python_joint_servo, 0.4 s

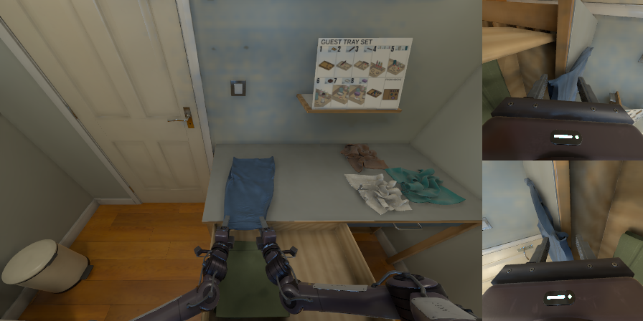R joints 25 35 -98 89 60 -30 -40, 469 -93 805, 92 15 -37, -37 0 -93, 53. L joints 2 24 -66 87 48 -16 -59, 474 62 800, 92 -13 -37, 37 1 93, 60. Torso joints 799. Base. Head 0 43. Camera 137 -1 1515, 73 0 -68, 0 -100 0
right.servo_j([0.429, 0.604, -1.719, 1.554, 1.054, -0.520, -0.704])
right.gripper.move(0.053)
left.servo_j([0.031, 0.419, -1.145, 1.524, 0.841, -0.280, -1.035])
left.gripper.move(0.060)
torso.move(0.799)
base.move(0.000, 0.000, 0.000)
head.move(0.001, 0.750)

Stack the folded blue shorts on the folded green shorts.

right.servo_j([0.430, 0.604, -1.717, 1.551, 1.048, -0.520, -0.699])
right.gripper.move(0.025)
left.servo_j([0.022, 0.429, -1.148, 1.548, 0.851, -0.287, -1.047])
left.gripper.move(0.026)
